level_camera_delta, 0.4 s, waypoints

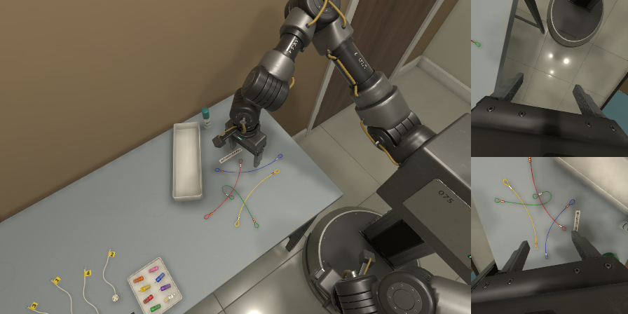R 18 784 441, -1 100 -5, -74 3 67, 83. L 214 770 60, 4 99 13, 70 6 -71, 99. Camera 920, -1 88 48, 100 1 0

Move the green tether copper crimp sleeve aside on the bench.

R506519443485446504480 L467499540532460486493
